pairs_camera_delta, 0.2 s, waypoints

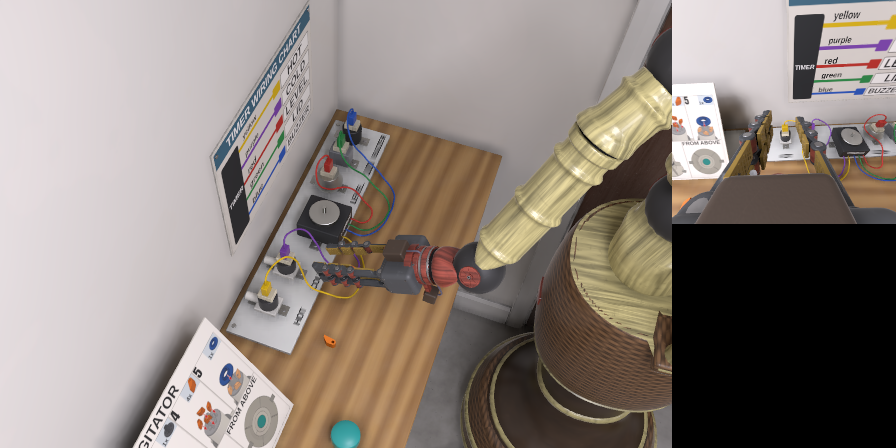R -6 65 1309, -83 -1 56, 37 -76 53, 38. Camera 1385, 0 -57 -82

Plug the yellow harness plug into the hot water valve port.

done
